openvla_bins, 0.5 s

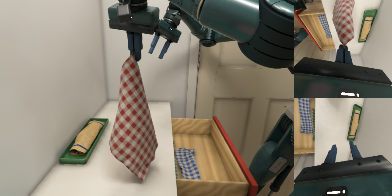R 38 -183 811, -42 90 12, -82 -33 -46, 40. L -29 -113 524, 1 76 65, -93 -23 29, 2. Base. Camera 1208, 0 -95 -32

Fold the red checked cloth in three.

128 128 128 128 128 128 94 128 129 125 149 90 95 0 128 128 128
